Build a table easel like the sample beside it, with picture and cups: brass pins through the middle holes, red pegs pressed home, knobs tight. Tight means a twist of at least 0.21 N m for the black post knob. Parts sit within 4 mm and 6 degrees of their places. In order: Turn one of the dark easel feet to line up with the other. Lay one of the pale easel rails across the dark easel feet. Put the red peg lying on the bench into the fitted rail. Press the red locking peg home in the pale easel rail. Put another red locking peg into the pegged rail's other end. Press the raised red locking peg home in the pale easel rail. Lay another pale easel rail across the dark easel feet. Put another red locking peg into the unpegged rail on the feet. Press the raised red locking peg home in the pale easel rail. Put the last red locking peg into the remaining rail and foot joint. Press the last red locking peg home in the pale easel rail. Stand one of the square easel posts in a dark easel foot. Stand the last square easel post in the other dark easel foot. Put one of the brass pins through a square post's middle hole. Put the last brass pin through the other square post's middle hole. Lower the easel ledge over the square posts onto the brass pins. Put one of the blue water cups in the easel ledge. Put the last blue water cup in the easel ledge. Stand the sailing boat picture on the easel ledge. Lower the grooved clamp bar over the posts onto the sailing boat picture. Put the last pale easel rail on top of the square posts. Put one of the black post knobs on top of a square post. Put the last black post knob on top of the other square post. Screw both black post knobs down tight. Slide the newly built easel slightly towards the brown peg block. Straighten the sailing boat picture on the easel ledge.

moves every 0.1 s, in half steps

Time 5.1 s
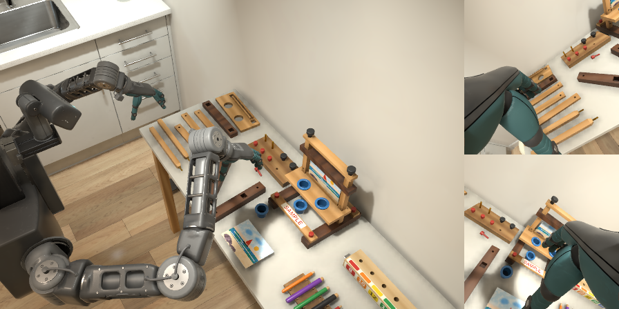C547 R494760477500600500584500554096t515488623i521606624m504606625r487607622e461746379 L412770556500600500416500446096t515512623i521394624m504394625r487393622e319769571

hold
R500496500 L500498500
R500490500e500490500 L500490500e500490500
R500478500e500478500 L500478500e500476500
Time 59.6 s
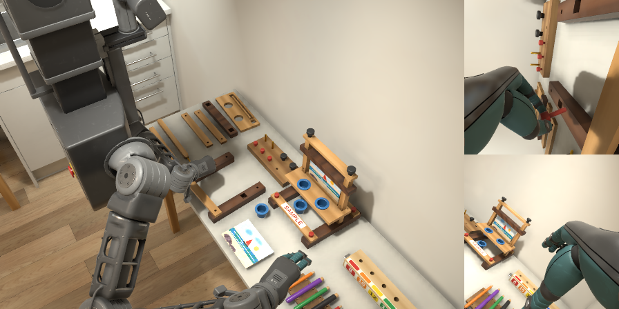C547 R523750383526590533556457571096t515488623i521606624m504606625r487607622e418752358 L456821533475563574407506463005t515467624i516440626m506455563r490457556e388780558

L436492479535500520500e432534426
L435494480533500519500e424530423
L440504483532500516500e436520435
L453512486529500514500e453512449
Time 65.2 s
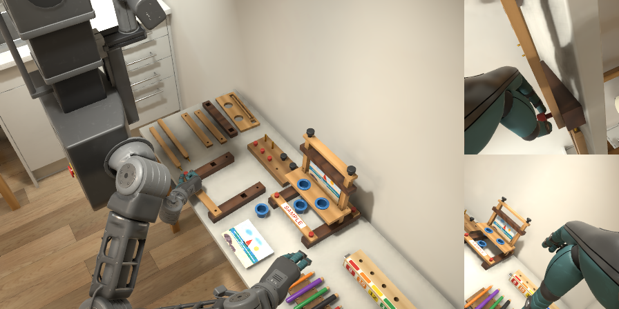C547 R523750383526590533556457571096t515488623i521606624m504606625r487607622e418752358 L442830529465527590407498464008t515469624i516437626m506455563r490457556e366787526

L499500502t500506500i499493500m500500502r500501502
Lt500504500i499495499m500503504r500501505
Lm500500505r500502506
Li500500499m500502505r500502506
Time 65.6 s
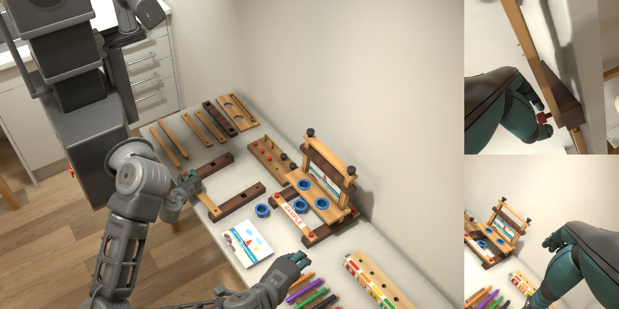C547 R523750383526590533556457571096t515488623i521606624m504606625r487607622e418752358 L442830529465527590407498464014t515473624i515432625m506456567r490459561e366787527

L500496500i500501500m500500507r500501505
L500486500
L500476500495498497500m500499504
L498470499486496492500r500500501
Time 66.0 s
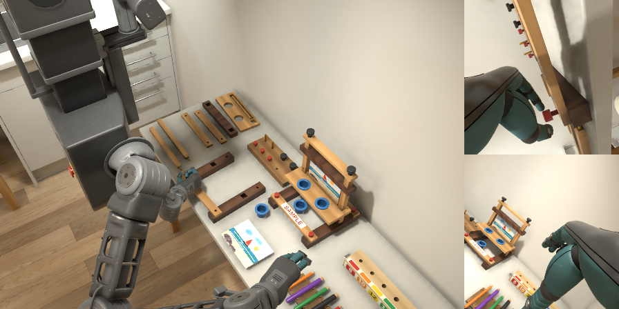C547 R523750383526590533556457571096t515488623i521606624m504606625r487607622e418752358 L442826529465530589407499464014t515474624i515432625m506457573r490460565e366787527

L497474501478494487500
L495484501472492484500
L495490501470490480500
L496492500468490479500
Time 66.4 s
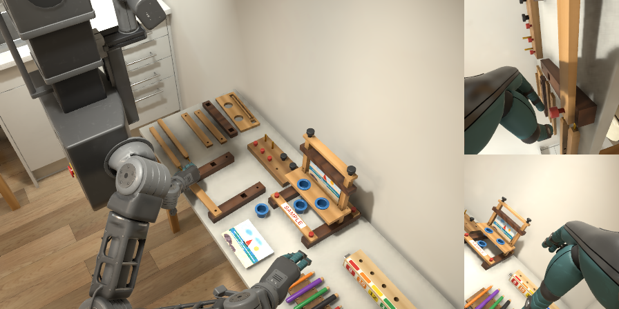C547 R523750383526590533556457571096t515488623i521606624m504606625r487607622e418752358 L441824529465552578409502458014t515474624i515432625m506457574r490460566e360787528

L495492501468492479500
L494494503468492479500
L492494502468490479500
L493494500469490482500
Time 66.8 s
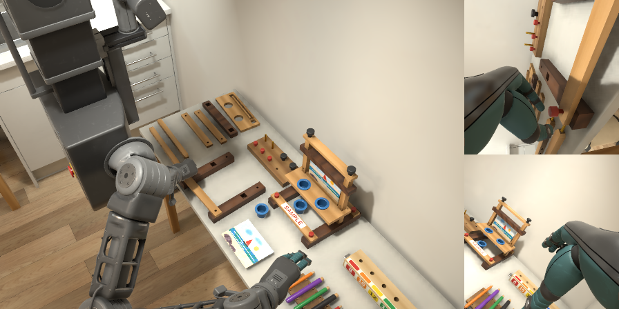C547 R523750383526590533556457571096t515488623i521606624m504606625r487607622e418752358 L440823528470573561413505451014t515474624i515433625m506457574r490460566e353785529

L495494501469492482500e470492515
L494494503468492479500
L493494505468490479500
L492496502467490481500
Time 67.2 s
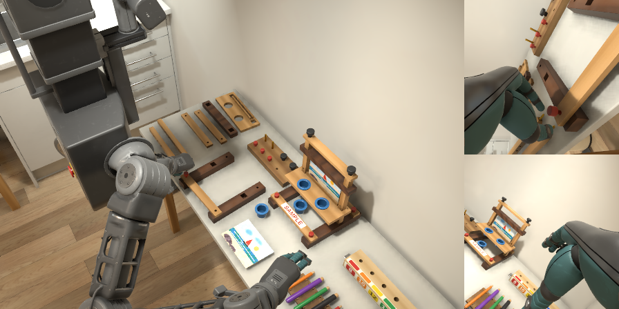C547 R523750383526590533556457571096t515488623i521606624m504606625r487607622e418752358 L439823528478589540417504444014t515474624i515433625m506457574r490460566e346783531

L494496503467492481500
L493496505470492480500
L491496504470490480500
L492496502468490479500
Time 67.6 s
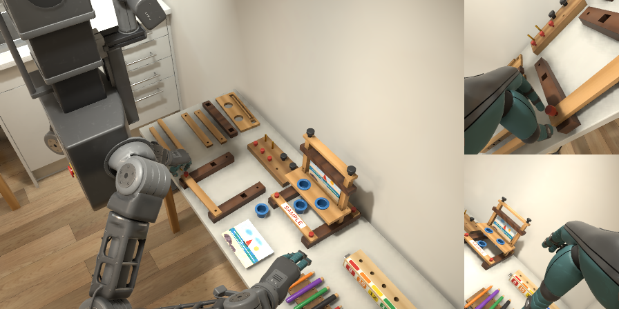C547 R523750383526590533556457571096t515488623i521606624m504606625r487607622e418752358 L438822528490598517422502438014t515474624i515433625m506457574r490460566e338780534

L494500503470492480500
L494504503474494485500
L495510501483496490500
L497516501491498495500e490492513
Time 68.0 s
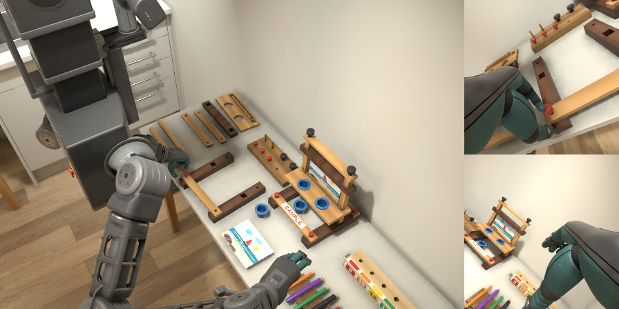C547 R523750383526590533556457571096t515488623i521606624m504606625r487607622e418752358 L437824528499600500424499435014t515474624i515433625m506457574r490460566e331775537

L497518501e498496508
L497520498e500498504
L495524497i500499501
L495526497i500497501
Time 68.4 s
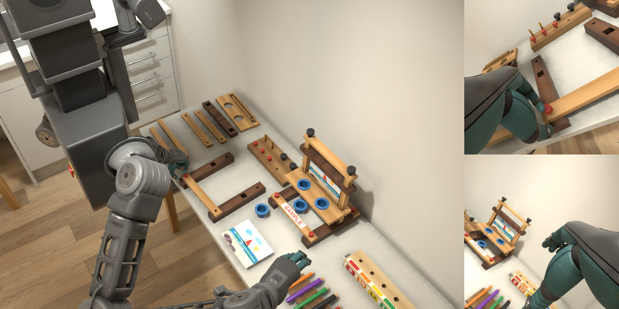C547 R523750383526590533556457571096t515488623i521606624m504606625r487607622e418752358 L437826528501600500424500435013t515474624i515435625m506457574r490460566e330775538

L495524497i500497501
L495522497501500503500
L495516497
L495510497i499495502
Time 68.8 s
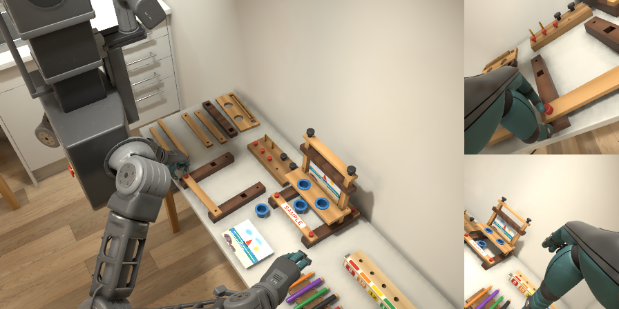C547 R523750383526590533555457571096t515488623i521606624m504606625r487607622e418752358 L437827528501600501425501434013t515474624i515435625m506457574r490460566e330775538

L498498496
L501482498
L502472501i499496500
L502472501i500501499
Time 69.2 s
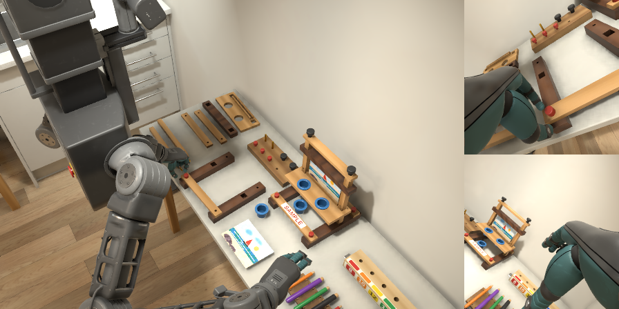C547 R523750383526590533556457571096t515488623i521606624m504606625r487607622e418752358 L437823528500600500424500434015t515474624i515430626m506457574r490460566e330775537

L500484500i500502499
hold
Li500501500
hold
L500500500
Lt500502500i500499500
hold
L502492501i500499500
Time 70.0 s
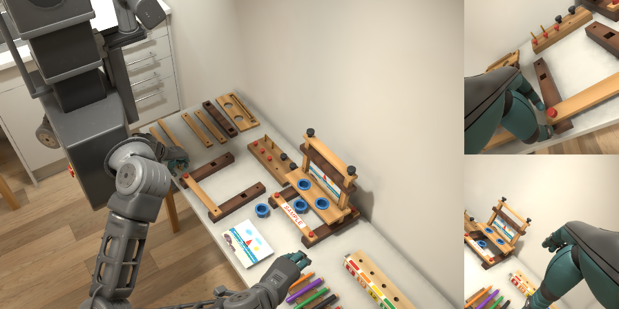C547 R523750383526590533556457571096t515488623i521606624m504606625r487607622e418752358 L437821528499600500424500435016t515475624i515431626m506457574r490460566e331775537

L508480502502502501500
L532478509504510500500
L568488519510520503500
L596498526513526505500e593538527
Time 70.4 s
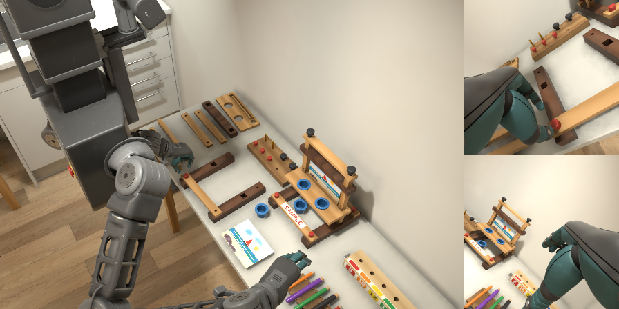C547 R522750383526590533556457571096t515488623i521606624m504606625r487607622e418752358 L444818530498600504420501440017t514476624i515431626m506457574r490460566e337778539

L608502529514528504500e602534532
L606504529514528504500e599524533
L604506528514530504500
L607504528514530504500
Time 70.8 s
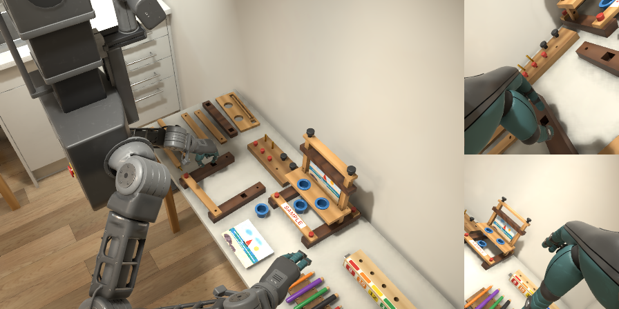C547 R523750383526590533556457571096t515488623i521606624m504606625r487607622e418752358 L466819536497599515409504458017t515476624i515431626m506457574r490460566e359784545

L606504529514530504500
L604504528514530504500
L603504530514530504500
L604504528515530502500
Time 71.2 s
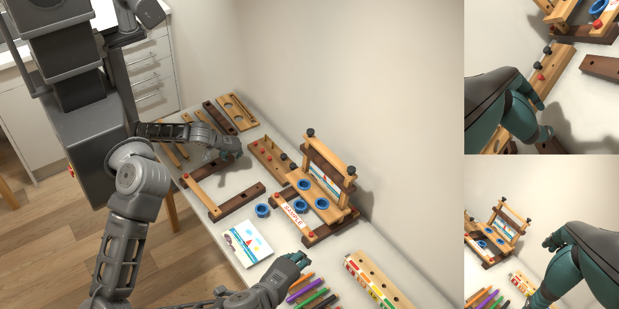C547 R523750383527590533556457571096t515488623i521606624m504606625r487607622e418752358 L489820543498596526402503480017t515476624i515431626m506457574r490460566e379784551

L604506528515530502500
L602506527514528504500
L603504530514528504500
L594510525514528504500
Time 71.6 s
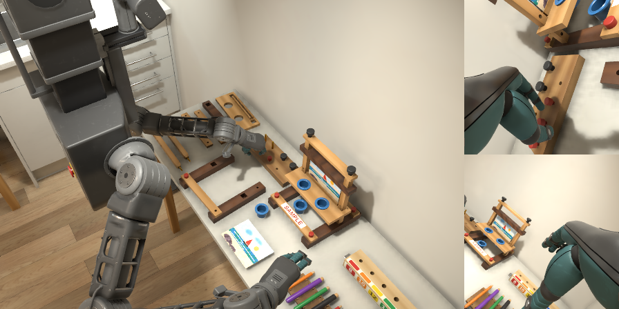C547 R523750383527590533556457571096t515488623i521606624m504606625r487607622e418752358 L511821550502593537400502501017t515476624i515431626m506457574r490460566e398778554

L577520522512524503500
L552526514506516501500
L524526507
L506518501
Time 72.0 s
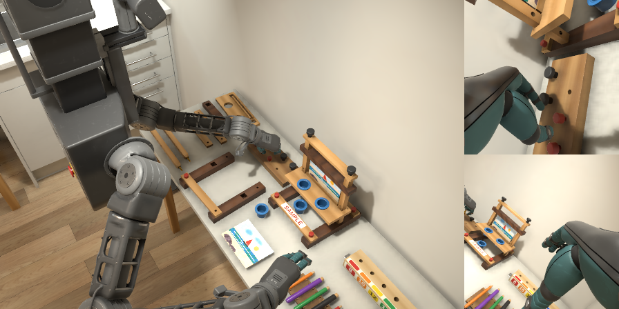C547 R523750383527590533556457571096t515488623i521606624m504606625r487607622e418752358 L523826554505591542401499513017t515476624i515431626m506457574r490460566e408774554

L498508499
hold
hold
hold
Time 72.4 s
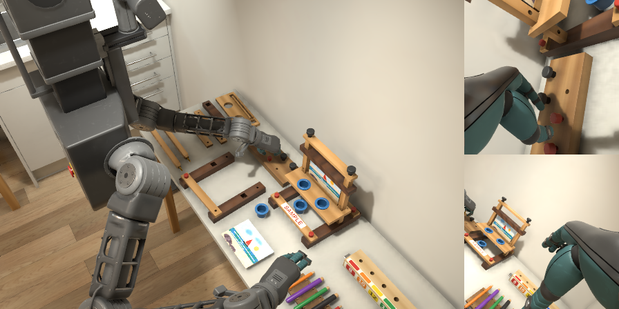C547 R523750383526590533556457571096t515488623i521606624m504606625r487607622e418752358 L523827553505591542401500513017t515476624i515431626m506457574r490460566e408774554

L500506500
L500512500
L498522499502500501500
L498528499
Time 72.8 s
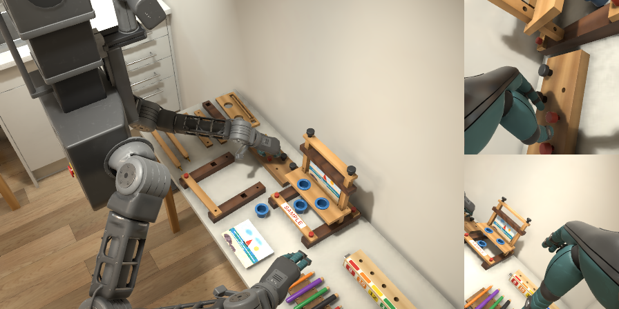C547 R523750383526590533556457571096t515488623i521606624m504606625r487607622e418752358 L523830553505590542401499513017t515476624i515431626m506457574r490460566e408774553

L498524499
L500516500
L500508500
hold
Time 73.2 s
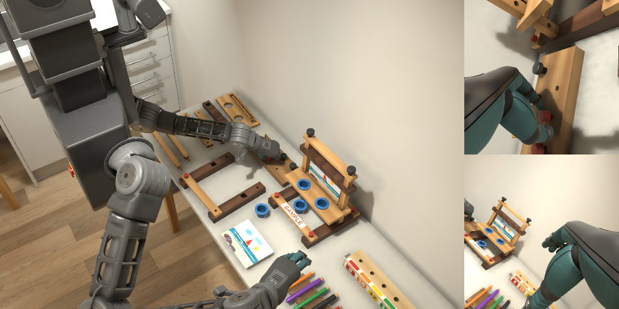C547 R523750383526590533556457571096t515488623i521606624m504606625r487607622e418752358 L522833553505590542401499513017t515476624i515431626m506457574r490460566e409774552

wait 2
Lt500495500i500506500
hold
Lt500495500i500506500
Lt500496500i500506500
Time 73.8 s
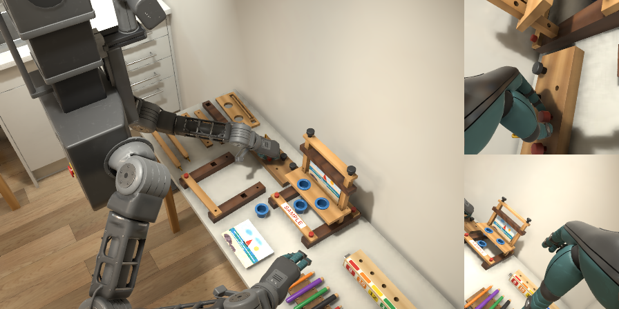C547 R523750383526590533556457571096t515488623i521606624m504606625r487607622e418752358 L522833553505590542401499513009t515471624i515437626m506457574r490460566e409774552

Lt501496500i501506500
Lt500496500
Lt501498499i501505498
Lt501493498i501509497m500500498r500500498
